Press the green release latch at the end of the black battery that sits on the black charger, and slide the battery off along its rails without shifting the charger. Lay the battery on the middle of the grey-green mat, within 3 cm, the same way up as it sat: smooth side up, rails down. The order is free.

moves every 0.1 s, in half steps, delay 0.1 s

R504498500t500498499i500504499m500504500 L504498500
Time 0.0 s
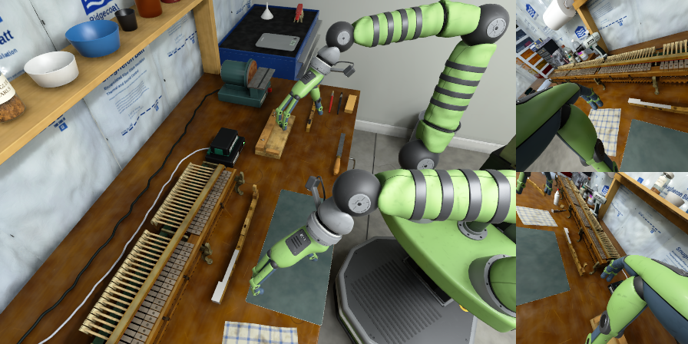C549 R535649428500600500411500454118t515472641i523610644m506610644e651587444 L516655307500600500589500546118t515527641i523390644m506390644e635597304

Ri501519493m499516497
Ri501519493m499518496
Ri501519492m499515497 L502498499
Ri501515492m500510498
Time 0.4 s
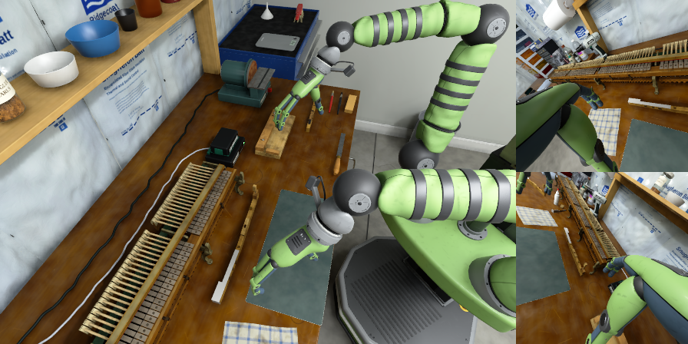C549 R535649428500600500411500454118t515470640i524629637m505627641e651587444 L516655307500600500589500546118t515527641i523390644m506390644e635597304

Ri501511494m500507499
Rm500507499
Rm500506500
Rm500506499
Rm500506499
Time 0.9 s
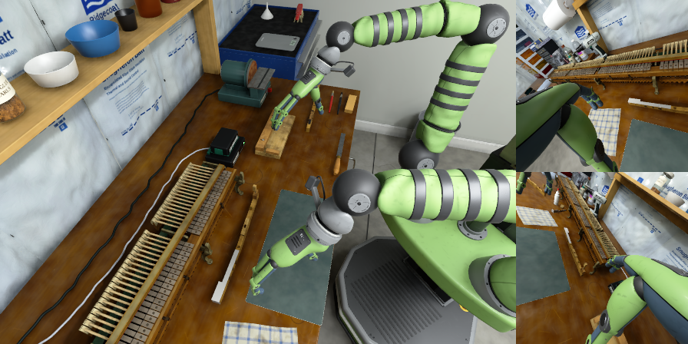C549 R535649428500600500411500454118t515470640i525642630m505640639e651587444 L516655307500600500589500546118t515527641i523390644m506390644e635597304

Rm500507498
Rm500506498
Rm500503499
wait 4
R506496499
R506494499
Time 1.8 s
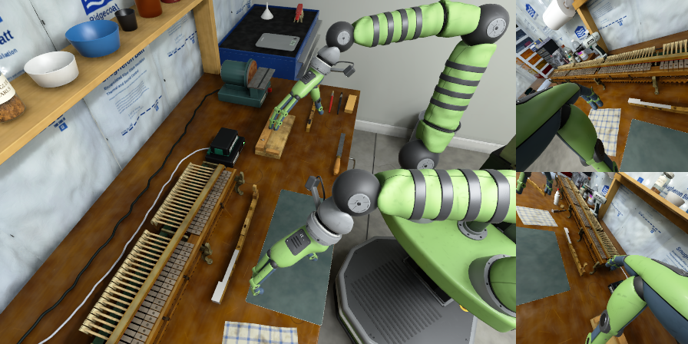C549 R535649428500600500411500454118t515470640i525642630m505649637e651587444 L516655307500600500589500546118t515527641i523390644m506390644e635597304

hold
hold
hold
Lt513496501i501488496m500503500
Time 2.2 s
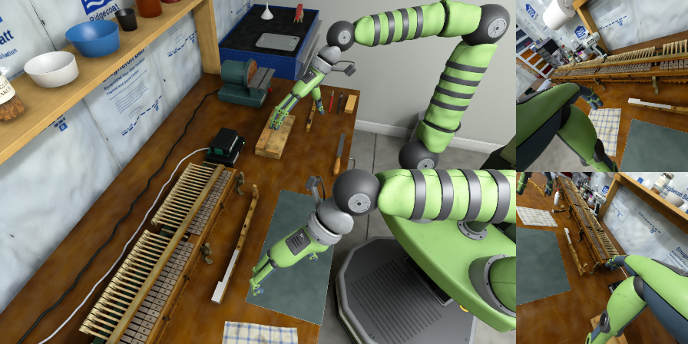C549 R536648428500600500411500454118t515470640i525642630m505649637e651587444 L516655307500600500589500546118t515527641i523390644m506390644e635597304

Lt517497500i501481493
Lt517497500i501481493
Lt516497500i501482491
Lt517487502i501482489
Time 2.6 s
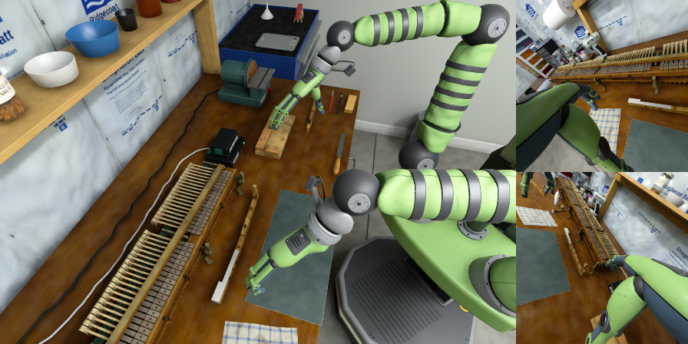C549 R536648428500600500411500454118t515470640i525642630m505649637e651587444 L516655307500600500589500546118t536524641i525367635m506392644e635597304

Lt517475503i501483488
Lt516470502i501484487
Lt515471500i501486487
Lt513471497i501490490
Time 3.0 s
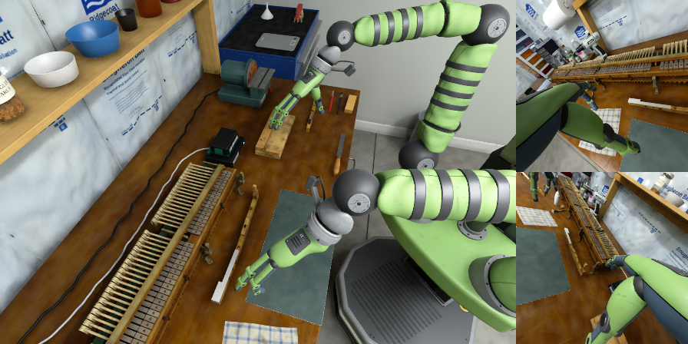C549 R536649428500600500411500454118t515470640i525642630m505649637e651587444 L516655307500600500589500546108t559492644i526344618m506392644e635597304

Lt511470495i501494494
Lt509469493i501497497
Lt506471492
Lt504472490
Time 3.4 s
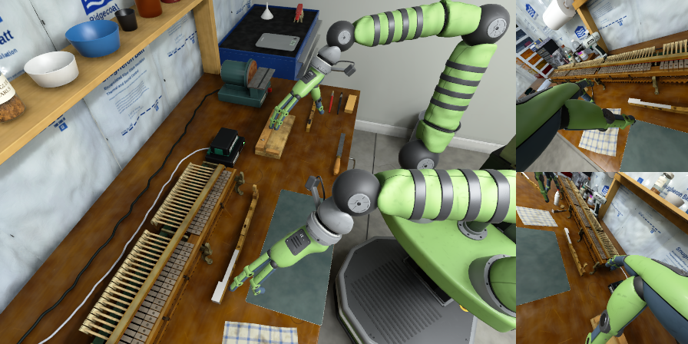C549 R536648428500600500411500454118t515470640i525642630m505649637e651587444 L516655307500600500589500546073t572453637i527338612m506392644e635597304

Lt502473489
Lt501476489
L506496499t498477488
Lt494475486
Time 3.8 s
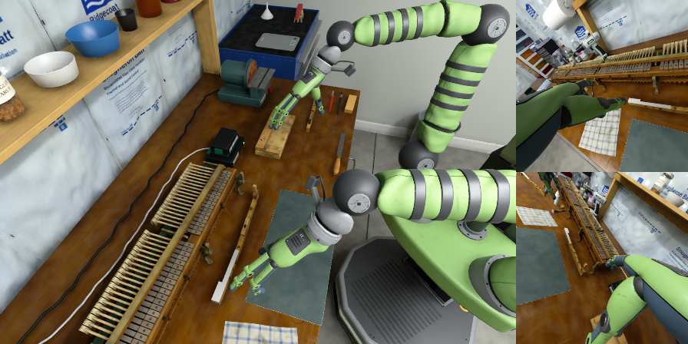C549 R536649428500600500411500454118t515470640i525642630m505649637e651587444 L516655307500600500589500546044t575425624i527338612m506392644e635597304

L506496499t493479487
Lt496486490
Lt501493493
Lt503496495
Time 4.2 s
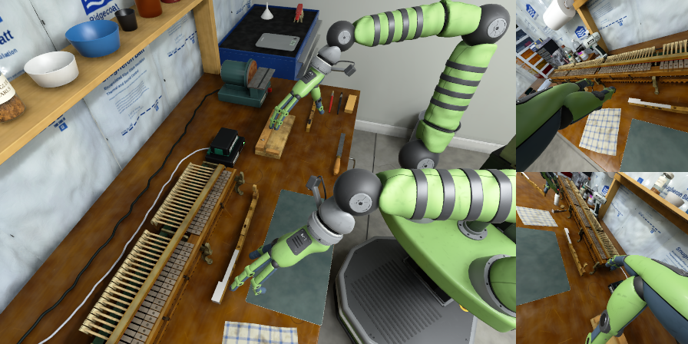C549 R536649428500600500411500454118t515470640i525642630m505649637e651587444 L517655307500600500589500546020t569400609i527338612m506392644e635597304

Lt504497495
R493502504500496500500 L503500514499504503500t503498495
R474508510500490500500 L501504543499512507500t503498495
R454516520500484500500 L501508575500522512500t504498495
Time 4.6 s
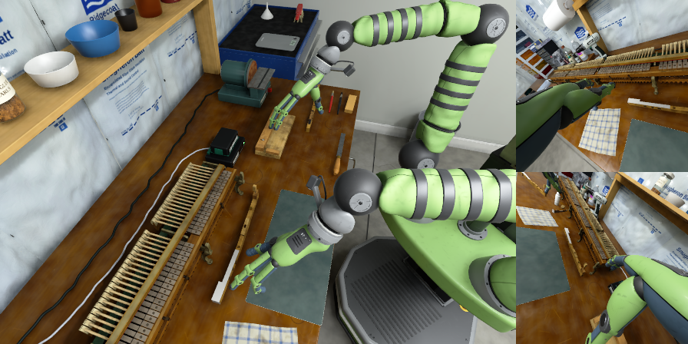C549 R535649428500600500412500453118t515470640i525642630m505649637e651587444 L517655308499600500590501545016t573396602i527338612m506392644e635597304

R437522527500478500500 L501512598501530513500t504498495
R429524529501476502500 L501514610500532516500t503498495
R427526530501474502500 L501514615501534518500t502497494
R427526530501474502500 L501514615501534518500t502497494
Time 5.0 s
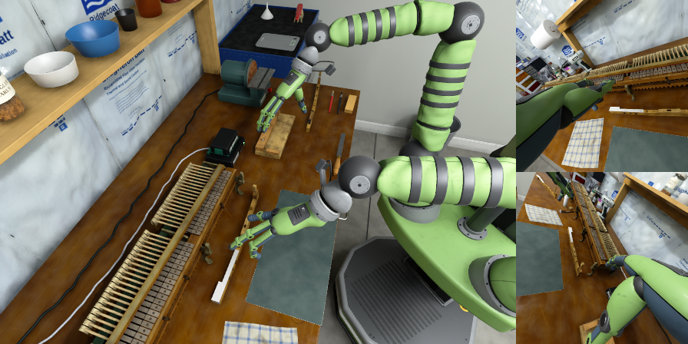C549 R521654434500600500420500440118t515470640i525642630m505648637e633587448 L515658329489599501596511525013t579393595i527338612m506393644e639594309

R427524530500474500500 L502514612501534518500t502497494
R425524529500474500500 L500516613501534518500t502497494
R425524529498474501500 L498518614501534518500t502497494
R426526531499474503500 L497518612500534516500t502497494
